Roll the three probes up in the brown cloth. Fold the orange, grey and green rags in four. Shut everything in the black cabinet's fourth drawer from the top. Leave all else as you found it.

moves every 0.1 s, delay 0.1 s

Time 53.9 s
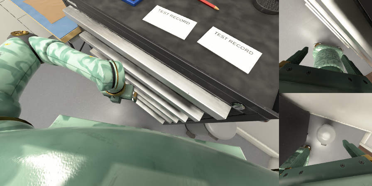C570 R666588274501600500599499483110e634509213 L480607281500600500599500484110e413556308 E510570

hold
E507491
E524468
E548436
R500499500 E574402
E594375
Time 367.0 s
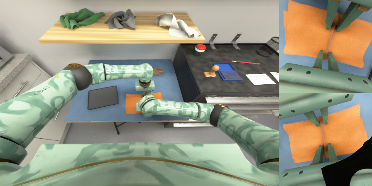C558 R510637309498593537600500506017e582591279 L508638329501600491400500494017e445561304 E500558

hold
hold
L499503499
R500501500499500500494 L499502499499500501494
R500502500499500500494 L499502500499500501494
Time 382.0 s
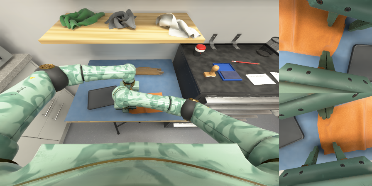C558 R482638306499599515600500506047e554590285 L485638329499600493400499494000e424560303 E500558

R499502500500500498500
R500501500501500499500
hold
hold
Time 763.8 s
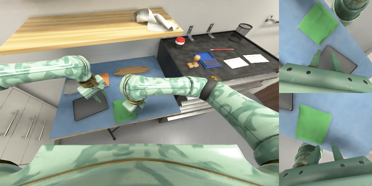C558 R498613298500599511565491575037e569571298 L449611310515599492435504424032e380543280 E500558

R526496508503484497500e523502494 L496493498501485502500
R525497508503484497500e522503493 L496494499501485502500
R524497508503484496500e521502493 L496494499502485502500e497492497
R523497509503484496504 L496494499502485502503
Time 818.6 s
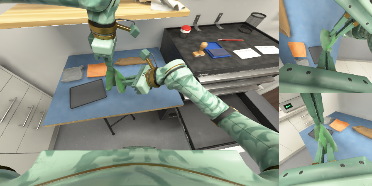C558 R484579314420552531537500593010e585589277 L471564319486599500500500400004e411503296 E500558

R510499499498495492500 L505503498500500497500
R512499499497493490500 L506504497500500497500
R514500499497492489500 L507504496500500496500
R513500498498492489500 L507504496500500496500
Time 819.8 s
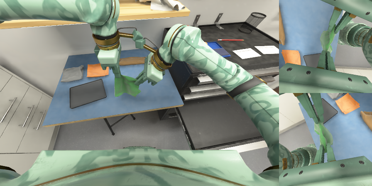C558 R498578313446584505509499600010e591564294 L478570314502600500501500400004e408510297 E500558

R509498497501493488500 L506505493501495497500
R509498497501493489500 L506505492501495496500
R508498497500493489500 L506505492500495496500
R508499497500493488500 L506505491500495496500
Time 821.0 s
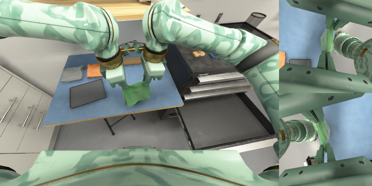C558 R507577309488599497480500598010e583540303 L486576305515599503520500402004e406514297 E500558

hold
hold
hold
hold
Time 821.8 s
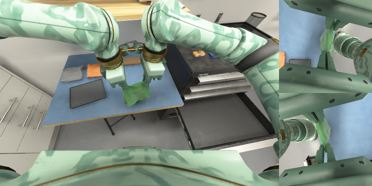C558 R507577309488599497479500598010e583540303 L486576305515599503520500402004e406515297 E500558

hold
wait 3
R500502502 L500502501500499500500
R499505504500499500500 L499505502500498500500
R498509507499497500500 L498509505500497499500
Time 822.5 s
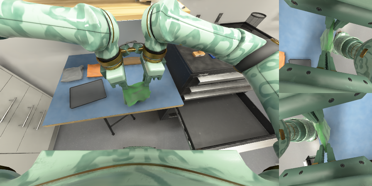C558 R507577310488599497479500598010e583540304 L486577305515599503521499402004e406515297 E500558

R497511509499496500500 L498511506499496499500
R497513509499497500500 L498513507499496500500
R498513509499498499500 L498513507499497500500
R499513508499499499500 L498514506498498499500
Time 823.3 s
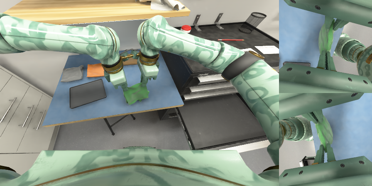C558 R505588317490599491474506596010e579549303 L484588311517599499527494404004e405523298 E500558

R497513507499499500500 L498514507498499500500
R498513508499500500500 L498514507498500500500
R498513508498500500500 L498513508498500499500
R497514508498500499500 L497513508
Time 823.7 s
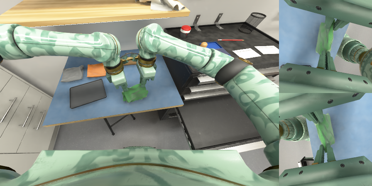C558 R504595320490599489473508596010e576554303 L483595314517598496527492404004e405528299 E500558

R497513508 L497513508499500499500
R497512509499500500500 L497513509499500500500
R497512509499500500500 L498512509498500500500
R497512509499500500500 L498512509
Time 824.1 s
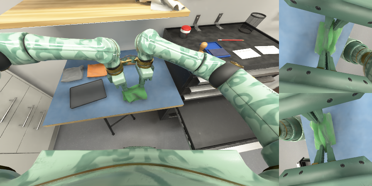C558 R503600324491599486473511596010e573557302 L482600318518598494527489404004e404533299 E500558

R497512510499501499500 L497512510499499499500
R497511510499501499500 L497511510499499499500
R497510511499500500500 L496510510499500499500
R496510511499500500500 L496510511499500500500
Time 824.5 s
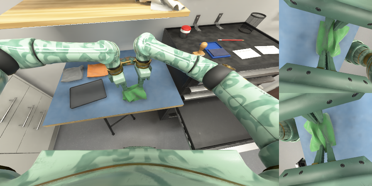C558 R502606328492598484474514595010e569560302 L481606322519598492528487405004e405537299 E500558

R496510511499500500500 L497511512499500500500
R496510511 L497510512499500500500
R497510512499500500500 L497510512499500499500
R497509512 L496509512
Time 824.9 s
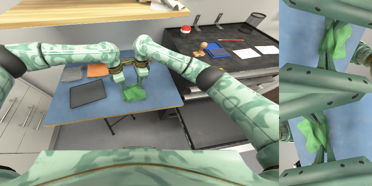C558 R500610333492598482473516595010e564561302 L479610328519598490527485405004e406540300 E500558

R497508512500500499500 L496508512499500500500
R497507510500500499500 L498507510
R498505507 L499505507
R499502504 L499502503500499500500
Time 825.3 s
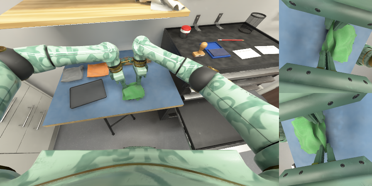C558 R499614338493598480473517595010e558562302 L478614332520597488527483405004e408543300 E500558

hold
hold
hold
hold
R500499499499500500510 L500499500500501500510
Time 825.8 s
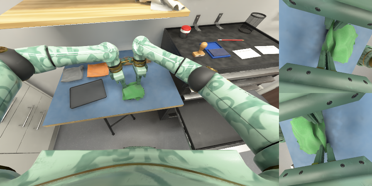C558 R499614339493598481473517595010e556562301 L478614333520597488528483405004e409544300 E500558

R500498500 L500498501500501500516
R499496501 L500497501
R499495501501500501505 L500497501501500500506
R500495500 L500496501
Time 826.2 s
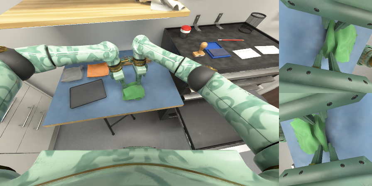C558 R499613339493598480473518595026e556561302 L478613333520597488527483405026e409543300 E500558

R501496500501500500503 L500495500
R500496500 L500496500
L500497500501500500500
hold
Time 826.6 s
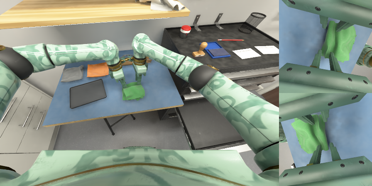C558 R499612340493598481473516595028e557560302 L478612334520597489527484405026e408543300 E500558

R500499500 L500499499500500501503
hold
L500499500500500500500
hold
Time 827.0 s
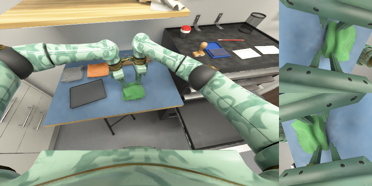C558 R499612340493598481473516595028e556560302 L477612334519598489527484405029e409542301 E500558

hold
hold
R501493497503500501500 L499493497503500501500
R501485495506500502504 L498486494505500501503
R501479494508500502500 L496479491508500502500
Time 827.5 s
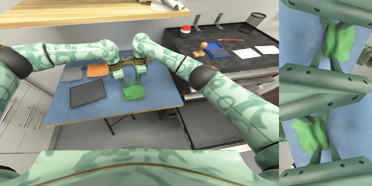C558 R499611339492598482473515595028e558560302 L477611333519598491527486405029e408541300 E500558

R500478493509502502504e518499500 L494478491509498503504
R500484492506507501500 L492483491505494503500
R500490492501513500500 L491488492500490502506
R500493493499516499500 L490492492498488501500
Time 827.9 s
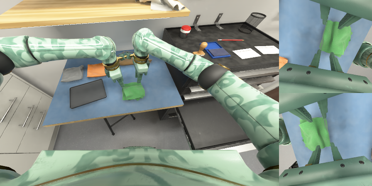C558 R499603337489599495477503597033e565559302 L475603330516599502531497405033e403535298 E500558

R499494493499517499500 L489493493498488501500
R498495492499517499500 L487494493498487501500
R498495493499516499503 L486494493498487501500
R498496494499516499500 L486495494498488501500
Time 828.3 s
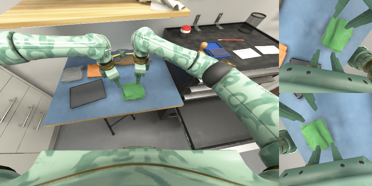C558 R498600334489599496502504600033e567557303 L470600327514599502548495412035e399531296 E500558

R497497494499516499500 L486496494498488501503
R497497494499516499500 L485496494499488501500
R496497494499517499500 L485496493499488501500
R496497493499517499500 L485497493498487501500
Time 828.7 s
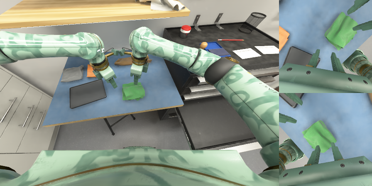C558 R497599331490599497526505597036e568554304 L464598325512599502563494423038e394529292 E500558

R496498493499516499504 L485498493498487501500
R497499494499516499500 L486498493498488501500
R497499493499516499500 L487498493498488501503
R496499492499516499500e498498501 L488499493499486501500
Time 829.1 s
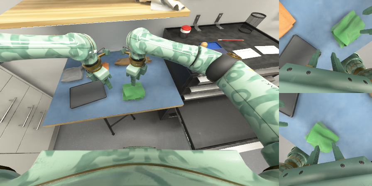C558 R495598329491600499549506587040e567551305 L458597322511599502577493436038e389527289 E500558

R496499492499516499500 L488500492499484501500
R495500492499516499500 L489500491498484500500
R495500492500516499503 L489499491498484500500
R494501492500517499500 L489499491498484501500
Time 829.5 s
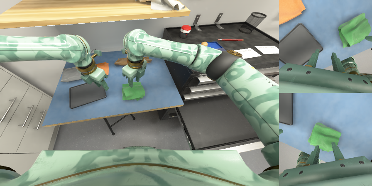C558 R494598326492600499568506573040e566549305 L453597318510599502589492455041e385526285 E500558

R494501492499517499500 L489500491498484501500
R494502491499516499500 L489501490498484501500
R493503491499516499503 L490500490499484500503
R492503491499516499500 L490500490499484500500
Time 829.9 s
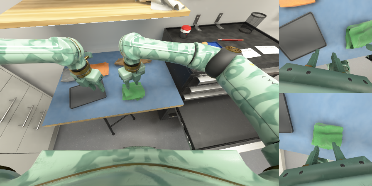C558 R491599322494600500584505553043e564547306 L448597315508600502597492478041e381525281 E500558

R492503491499516499500 L490501490498483501500
R492503491499516499500 L490501490498483501500
R493504491499516499500 L491501490498484501500
R493503492499513499500 L493501491499487500500
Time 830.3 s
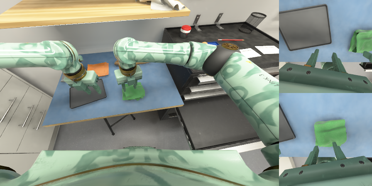C558 R488600319496600500595504532046e561545306 L444597311507600502600493503044e378524277 E500558

R495502494500509499500e494501499 L495501493499491500500
R498501497500505500500 L497501496
hold
R500500500500500500500 L500500499500500500500
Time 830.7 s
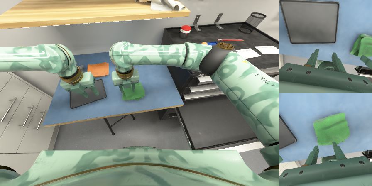C558 R485602316497600500598503517046e558545306 L441598308507600501598493517044e376525274 E500558

L500499500
hold
R499502498
R498504496500500501500
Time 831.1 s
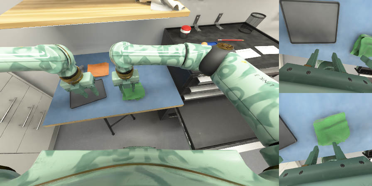C558 R485602317497600500598503517046e558545306 L441598308507600501598493517044e376525274 E500558

R497507494499500502500
R497510494
R498512495500500502500
R498512496500500502500
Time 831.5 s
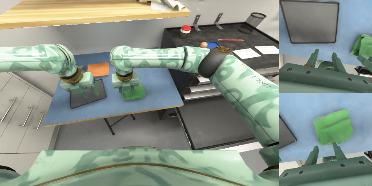C558 R484605315495600499598505517046e558547306 L441598308507600501598493517044e376525274 E500558

R500511498
R500512499
R500512500
R500512500
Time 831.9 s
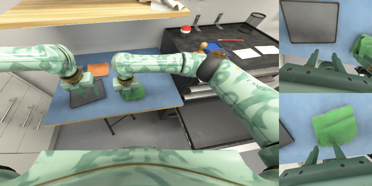C558 R484610314494600499598506517046e558551305 L441598308507600501598493517044e376525274 E500558

R500510500
R500507499
R500504499
hold
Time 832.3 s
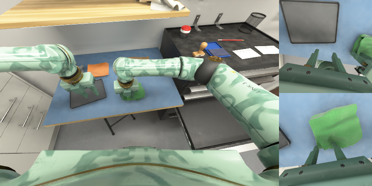C558 R484615314494600499598506517046e558554304 L441598308507600501598493517044e376525274 E500558

hold
hold
R501499500500500500497
R501499500500500500490
R501499500500500501500
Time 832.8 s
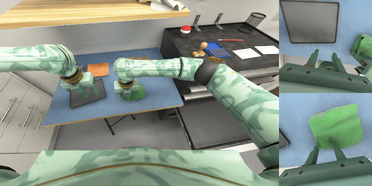C558 R484615314494600499598506517037e558555304 L441598308507600501598493517044e376525274 E500558

R502499500500500501495
R502499500
R502498500500500500495
R502498500
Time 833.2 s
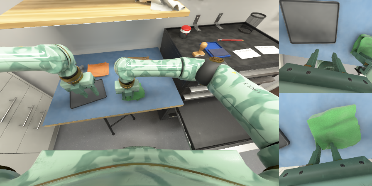C558 R484615314493600499598507517026e559555304 L441598308507600501598493517044e376525274 E500558

R503499500500500500495
R503499500
R502499500500500500493
R502498500
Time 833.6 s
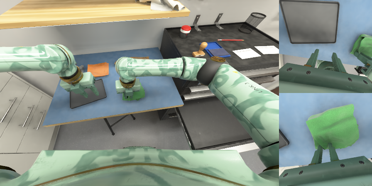C558 R485615314493600499598507517014e560554304 L441598308507600501598493517044e376525274 E500558

R502498500500500500497
hold
R501500499
R501500499
hold
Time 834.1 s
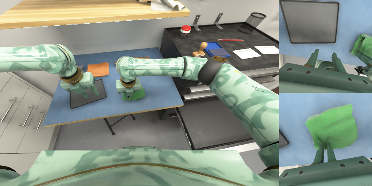C558 R486614314493600499598507517012e561554304 L441598308507600501598493517044e376525274 E500558

hold
R500499500500500500494
R500499500500500500494
hold
hold
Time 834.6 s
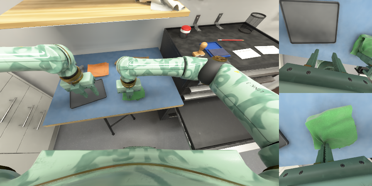C558 R486614314493600499598507517004e561554304 L441598308507600501598493517044e376525274 E500558

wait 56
R501498500501497501500
R501497501501494502500 L501500499
R502495501501491502500 L502500500
R503494502501488503500 L502500500
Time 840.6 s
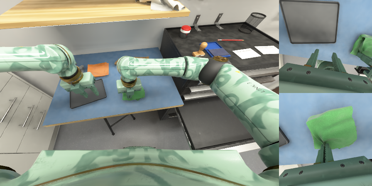C558 R486614315492600499597508521004e562554304 L441598308507600501598493517044e376525274 E500558

R503493503501487503500 L503501500
R503494502501487503500 L504501500
R503494503501487503500 L505501500
R503494503501487503500 L505501500
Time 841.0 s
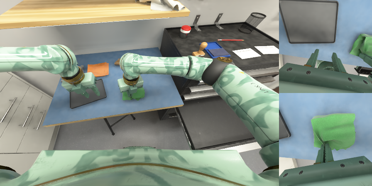C558 R488611316488599499591512539003e565555304 L442599308507600501598493517044e377525275 E500558

R503495503501487503500e507507498 L505501501500499501500
R503495503502487503500 L506501501
R503496504503487504500 L507501501500500500500
R504495504505488504500 L508501501
